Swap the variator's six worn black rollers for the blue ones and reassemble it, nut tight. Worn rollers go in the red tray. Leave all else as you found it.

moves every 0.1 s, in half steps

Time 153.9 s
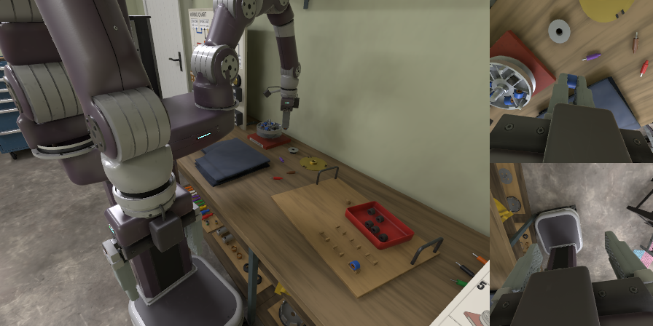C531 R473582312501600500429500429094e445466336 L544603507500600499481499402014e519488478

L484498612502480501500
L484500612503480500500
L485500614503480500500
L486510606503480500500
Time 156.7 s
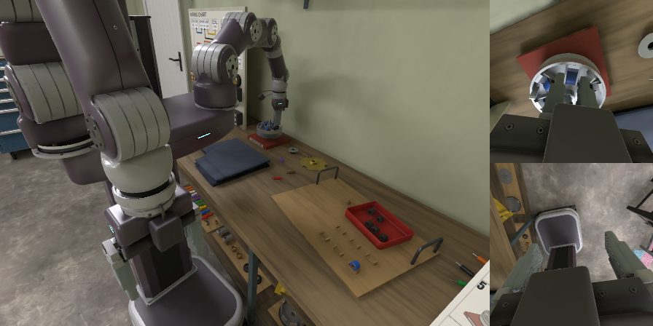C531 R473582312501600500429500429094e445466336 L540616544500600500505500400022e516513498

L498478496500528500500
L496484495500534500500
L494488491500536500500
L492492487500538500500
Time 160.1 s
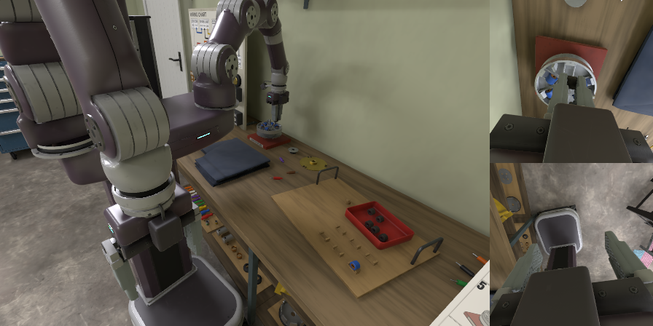C531 R473582312501600500429500430094e445466336 L538605530500600501417501444014e515496489

L540484403
L541496398497504500500
L541500398
L539500400498504499500
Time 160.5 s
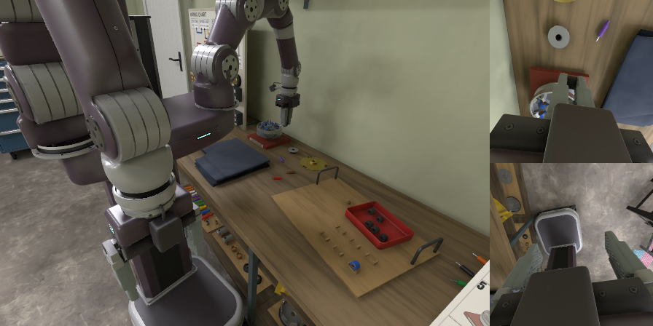C531 R473582312501600500429500429094e445466336 L546604512500600501416500446014e521489479

L539498400
L539498397
L541498398500502500500
L541500398500504500500
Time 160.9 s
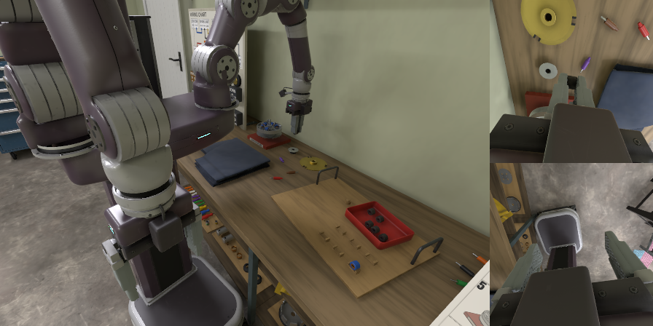C531 R473582312501600500429500429094e445466336 L555604489500600501415500447014e527486467

L539500400498504499500
L539500400
L541498398497504500500
L541498398
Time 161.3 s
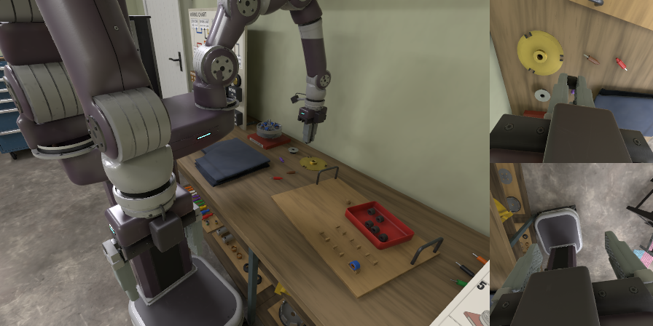C531 R473582312501600500429500429094e445466336 L562604470500600501414500449014e533485454

L541498398498504499500
L541500398
L541500398
L539498400498502499500
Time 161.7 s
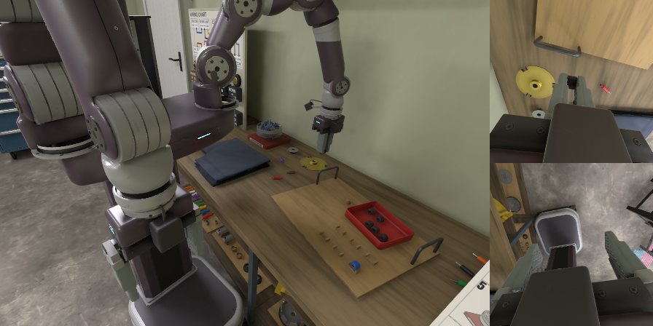C531 R473582312501600500429500429094e445466336 L572604447499600501413500451014e538486440

L539498400498504499500
L541498398497504498500
L541500398496504499500
L542500399
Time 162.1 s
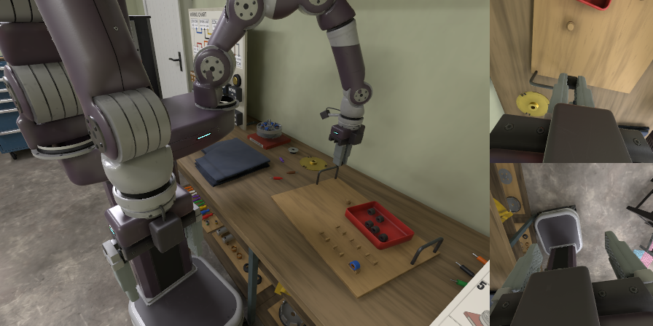C531 R473582312501600500429500429094e445466336 L579604428500600501412500453014e542489427

L542500399498502499500
L540512403498504499500
L535534409
L529556427498504499500
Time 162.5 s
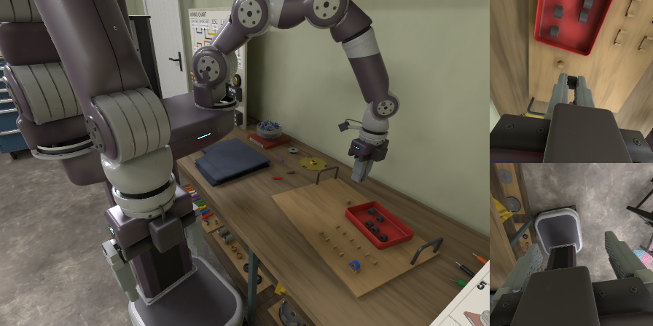C531 R473582312501600500429500429094e445466336 L589607406499600501411499455014e546496415

L521576451
L509576474498504499500
L503560490
L500536497
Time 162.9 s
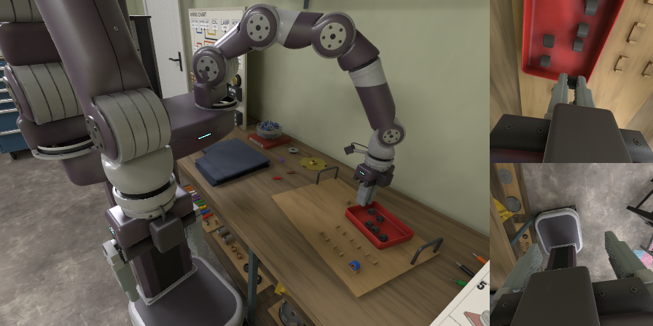C531 R473582312501600500429500429094e445466337 L592622398499600500409499458014e550510410

L497514500500500497500
hold
hold
hold
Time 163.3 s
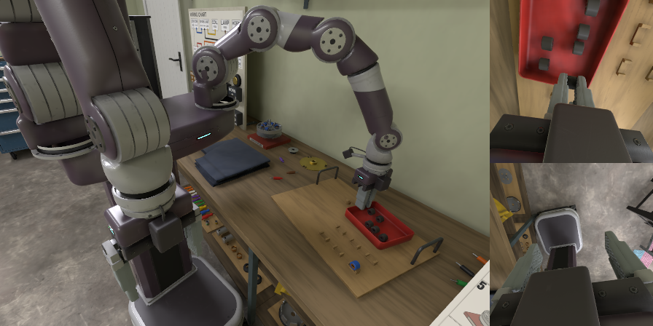C531 R473582312501600500429500429094e445466337 L592624398500600500409500458014e550511410

L500518500
L500538503
L500542503
L499532502
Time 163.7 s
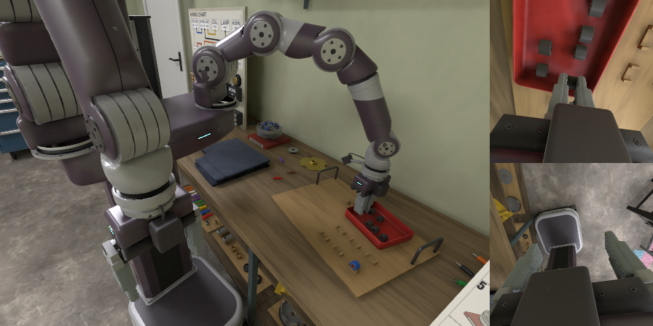C531 R473582312501600500429500429094e445466337 L592630399500600500409500458014e552517410

L497516500
L497504500
hold
hold
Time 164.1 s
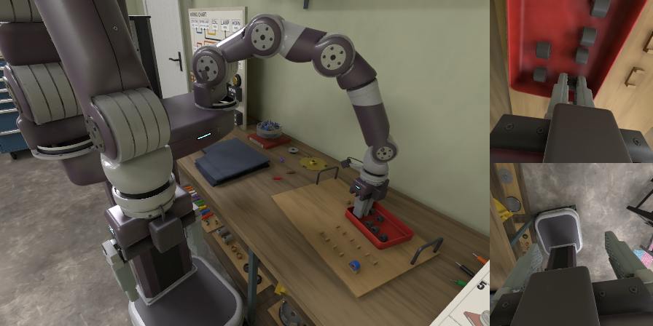C531 R473582312501600500429500429094e445466337 L592633399500600500409500458014e552519410

L497498500500500500514
hold
hold
hold
L498486499
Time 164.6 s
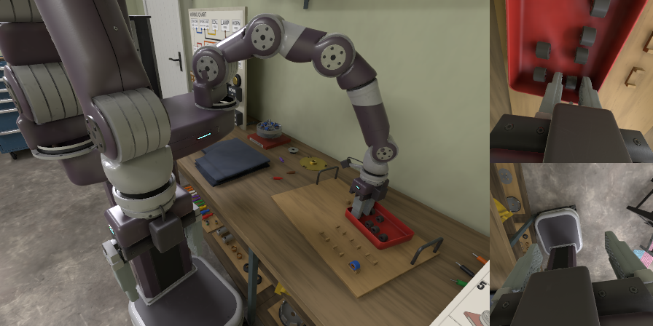C531 R473582312501600500429500429094e445466337 L592633399500600500409500458028e552519410

L498466499
L492454487
L480452463
L469464437
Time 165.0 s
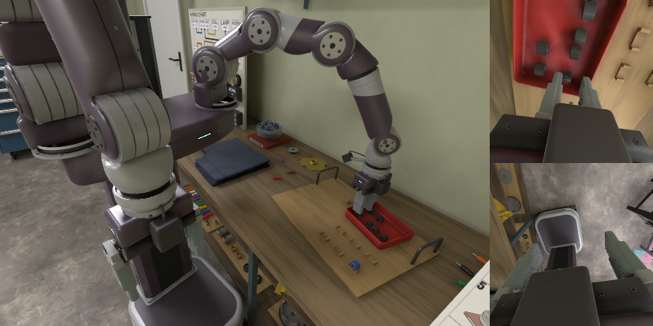C531 R473582312501600500429500430094e445466337 L590625395500600500409500458028e550512408

L462482420
L457496411
L458498409
L458498409
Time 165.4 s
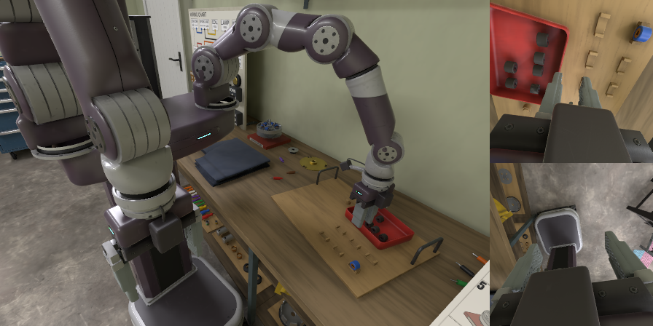C531 R473583312501600500429500429094e445466336 L583623380500600501409500458028e544510397

L458498409
L458500412
L462500417
L470506433
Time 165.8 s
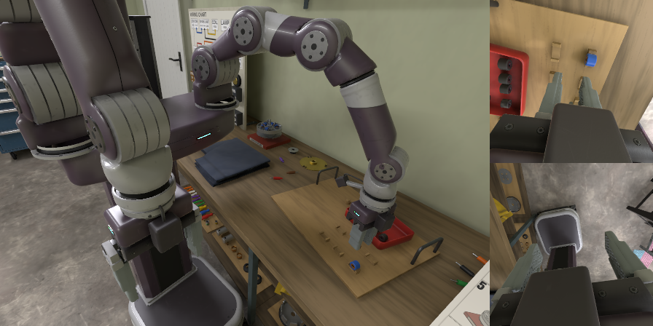C531 R473582312501600500429500429094e445466337 L575623361500600501409500458028e538512386

L479514455
L488514479
L495508494
hold
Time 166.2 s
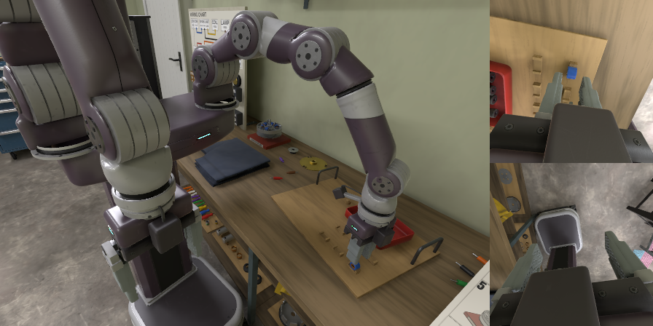C531 R473583311501600500429500429094e445466337 L571626353500600500409500458028e536515382

hold
hold
L499514502
L500528500
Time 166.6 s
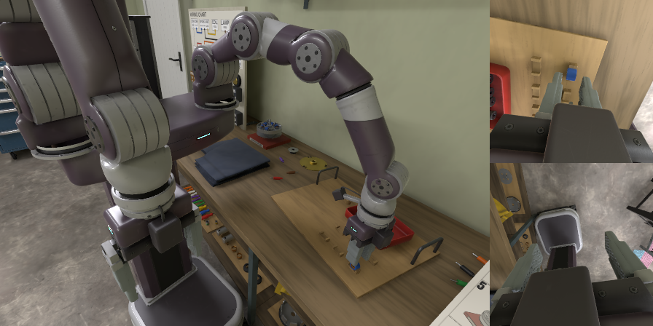C531 R473582312501600500429500429094e445466337 L571627353500600500409500458028e537516382

L500532500
L498526499
L497514500
hold
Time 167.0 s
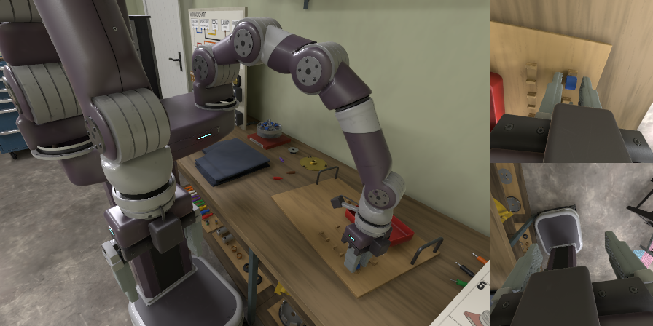C531 R473583311501600500429500429094e445466337 L571633353500600500409500458028e537522382

hold
L499498502500500500472
hold
hold
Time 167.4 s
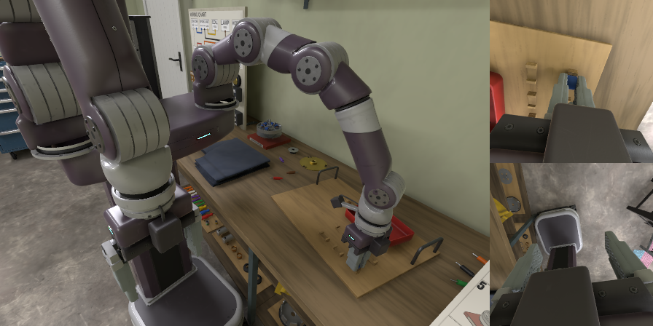C531 R473582312501600500429500429094e445466337 L571633353500600500409500458014e537522382

hold
L499494502
L499476502
L499452502
L499426502500498500500
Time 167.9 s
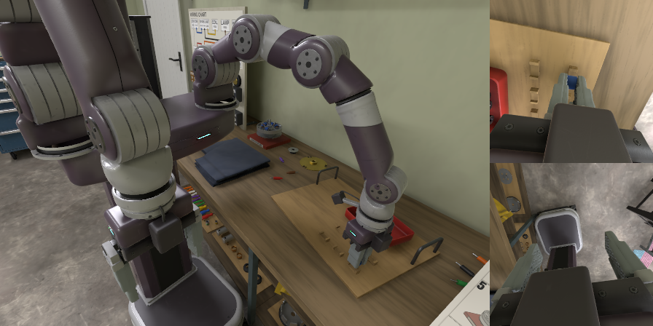C531 R473583311501600500429500429094e445466337 L571628353500600500409500458014e537517382

L497408508
L494400525502496501500
L488406546502496501500
L482432574
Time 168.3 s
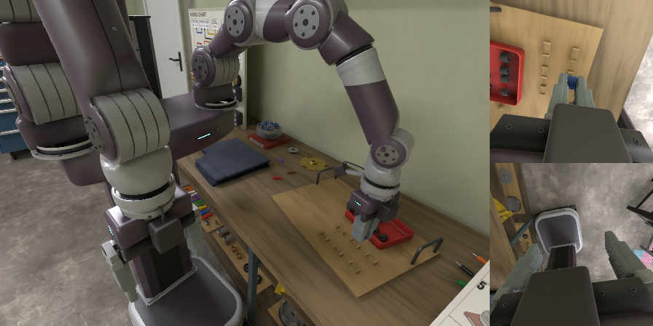C531 R473583311501600500429500429094e445466337 L570609357501600500410500456014e534500387

L479458596502498501500
L477480608502496501500
L476492609502496501500
L475498611
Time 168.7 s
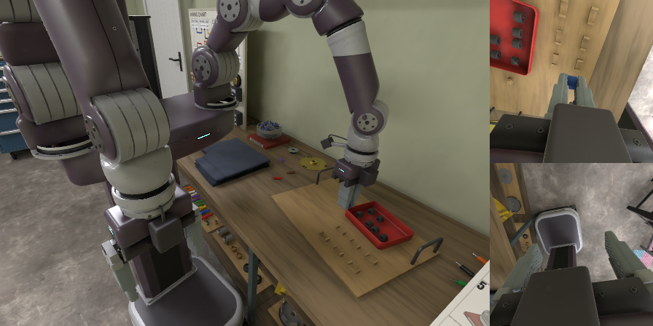C531 R473582312501600500429500429094e445466336 L566604378500600499411500454014e532489399

L475498611502498501500
L475498611
L475498611502496501500
L475500611
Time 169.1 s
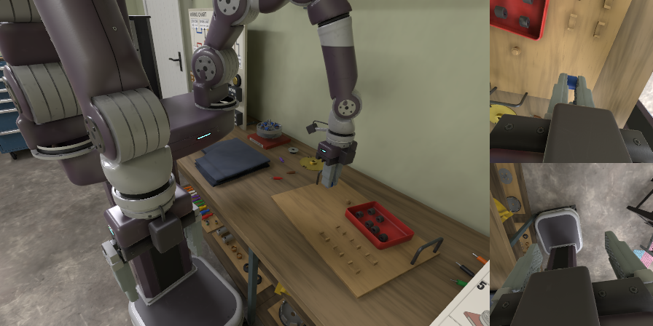C531 R473582312501600500429500429094e445466336 L562604398500600499412499453014e532484412

L475500611503498500500
L475498611503498500500
L473498610
L475498608502496501500
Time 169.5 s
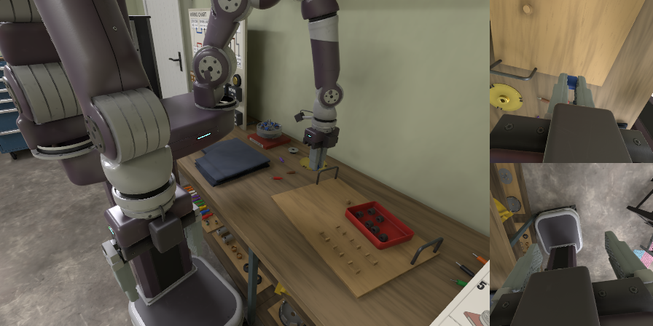C531 R473582312501600500429500429094e445466336 L558603423500600499413500451014e532481426

L473500610
L476498609503498500500
L475498611503498500500
L475498611
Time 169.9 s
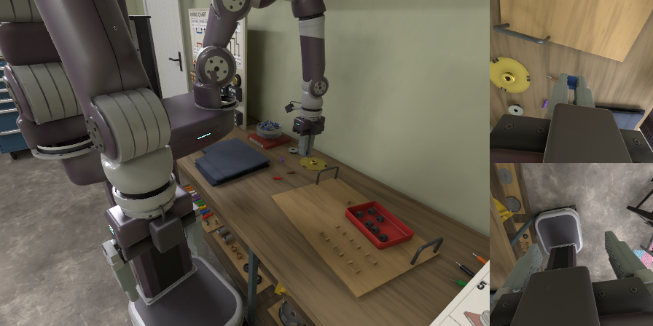C531 R473582312501600500429500429094e445466336 L553603446500600499414500449014e530480442

L475498611503496500500
L475498611
L473498610
L475498611503498502500
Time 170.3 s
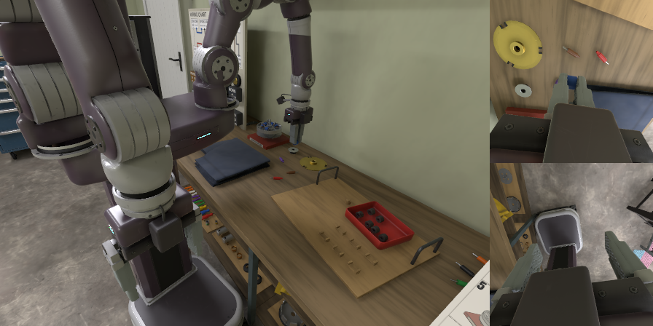C531 R473582312501600500429500429094e445466336 L549603469501600499415500448014e526481457

L473500610
L475498611502496501500
L476498609
L476498609503498500500
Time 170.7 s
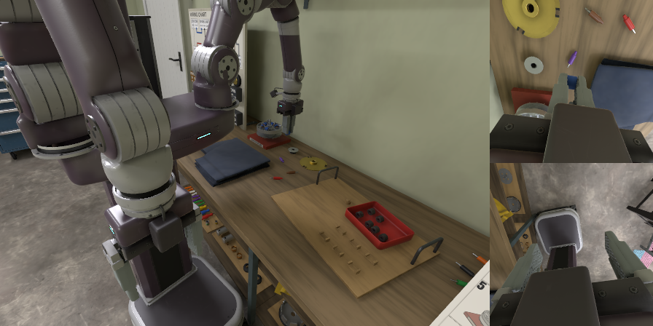C531 R473582312501600500429500429094e445466336 L544603491500600499416499446014e521484470

L475500611503498500500
L475498611
L476498609502498501500
L475498608503496500500
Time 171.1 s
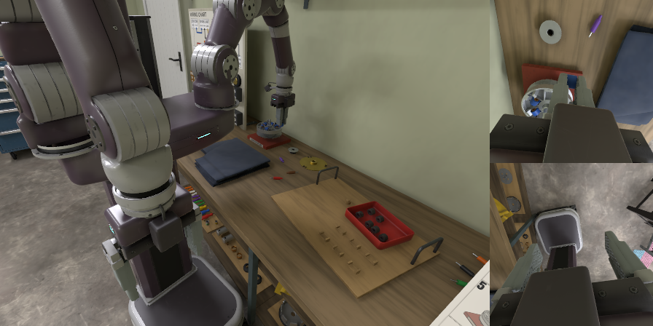C531 R473582312501600500429500429094e445466336 L540603514500600499416499445014e517489482

L475502608
L478522593503498500500
L482542574502498501500
L489550542
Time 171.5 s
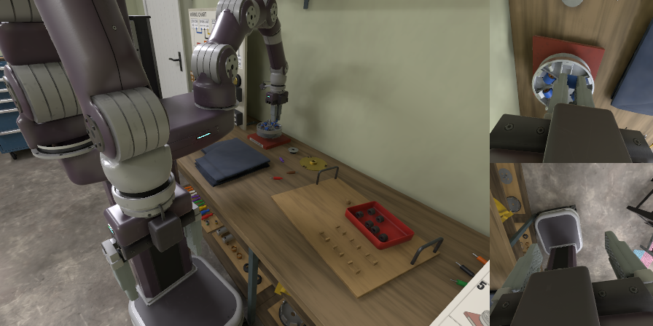C531 R473582312501600500429500429094e445466336 L536608533500600499418499443014e514499492

L495542516503498500500
L499524502
hold
hold
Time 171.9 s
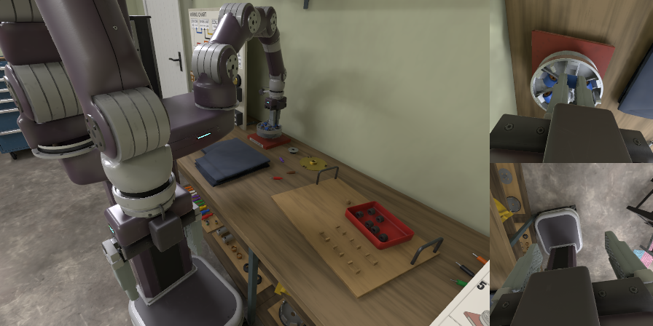C531 R473582312501600500429500429094e445466336 L536614535500600500418500443014e514504494

hold
L500512500
L501524498
L501528498
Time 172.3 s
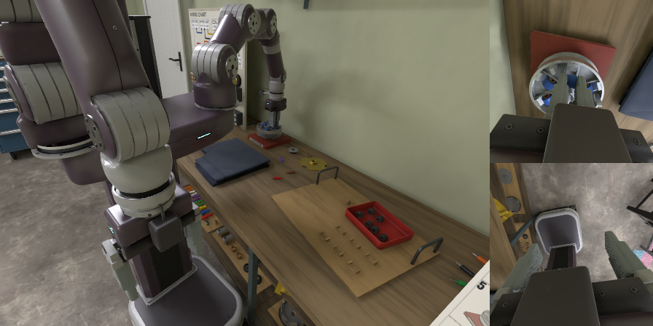C531 R473582312501600500429500429094e445466336 L536616536500600500418500443014e514507495

L500522497
L498512496
L498502499
hold
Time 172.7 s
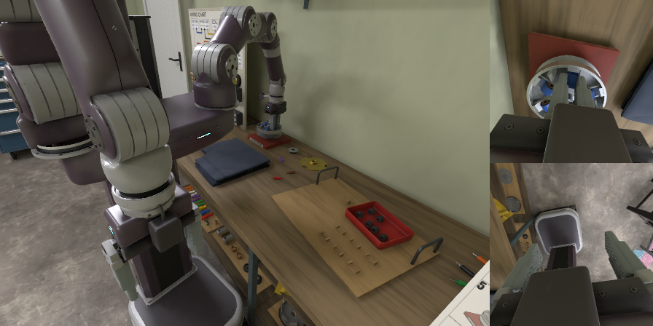C531 R473582312501600500429500429094e445466336 L536619535500600501418500443014e515509495

hold
L498502499500500500510
L498502499500500500508
hold
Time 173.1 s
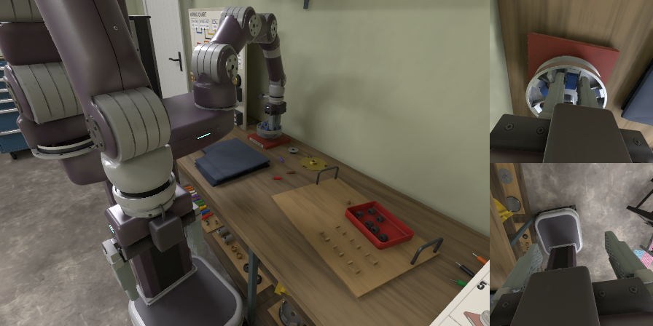C531 R473582312501600500429500429094e445466336 L536620536500600500418500443022e515509495

hold
L500492497
L500474497
L500454497500498500500
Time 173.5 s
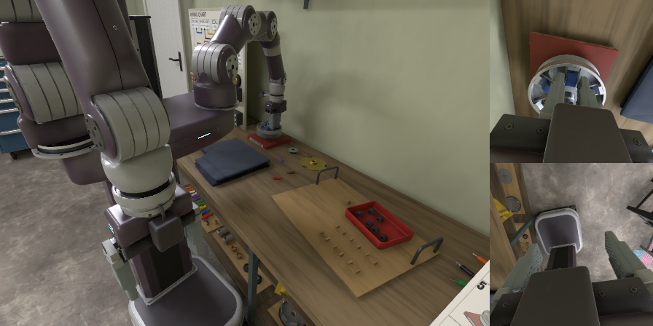C531 R473582312501600500429500429094e445466336 L536618535500600500418500443022e515508495

L503432492500490500500
L510422483500480500500
L531442458499472502500
L552472434499468502500
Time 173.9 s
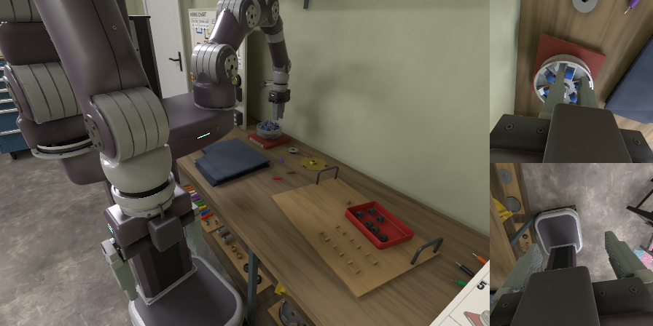C531 R473582312501600500429500430094e445466336 L540604529500600501428500431022e515496490

L564492420499468502500
L566498417498468499500
L566500414498470499500
L566498414498470499500
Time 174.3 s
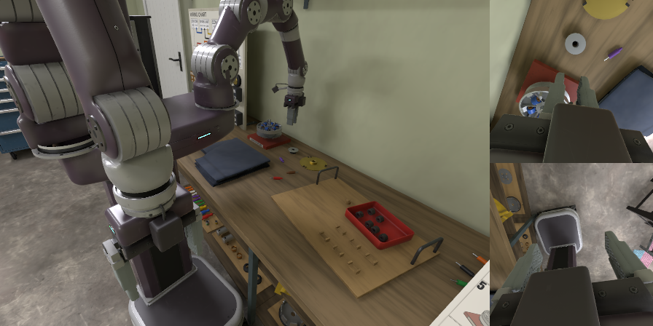C531 R473582312501600500429500429094e445466336 L554604512500600501445500416022e523493480

L566498417500468500500
L565500416500468500500
L564508418498468499500
L562516424498466499500
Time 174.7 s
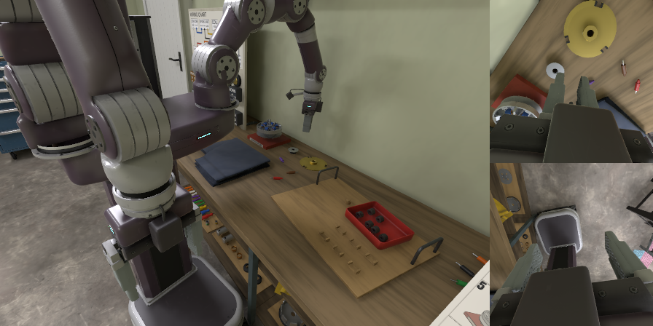C531 R473582312501600500429500429094e445466336 L568605495499600501466501406022e532492470

L553536435498464499500
L541556448498464499500
L525574466498466499500
L511580481500468497500
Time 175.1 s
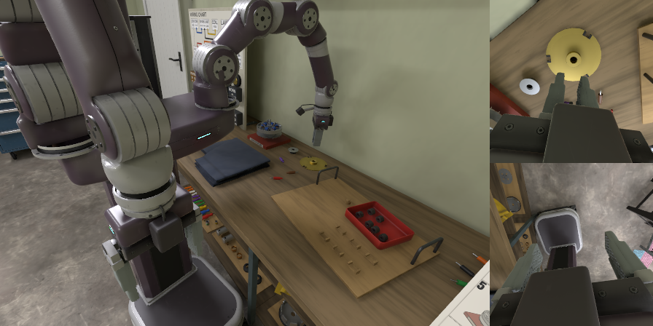C531 R473582312501600500429500429094e445466336 L576618486499600500491500400022e540501466

L503566492500476497500
L500546497501484498500
L498524499
hold
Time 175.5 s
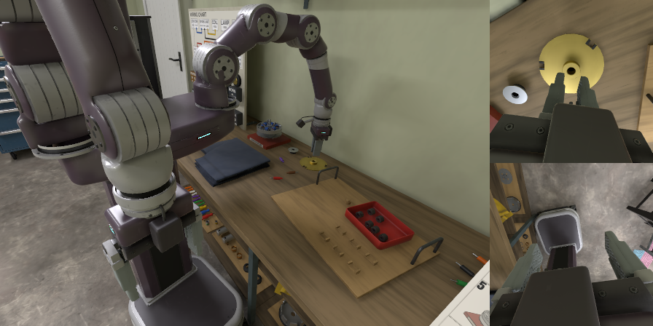C531 R473582312501600500429500429094e445466336 L576626485499600500501500400022e543510466

hold
hold
hold
L497514500498500499522
L496528502
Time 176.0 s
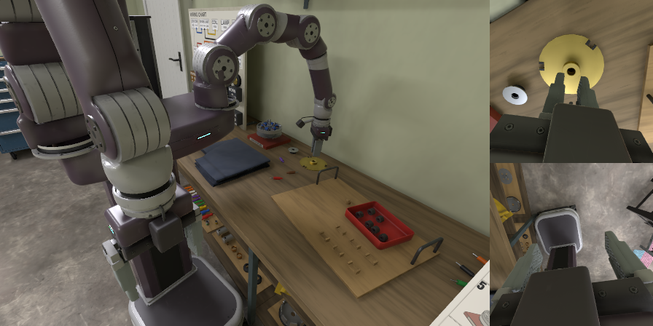C531 R473582312501600500429500429094e445466336 L576627485500600500501500400030e543511466

L496538502500500500500
L499536502
L498532499
L498524499
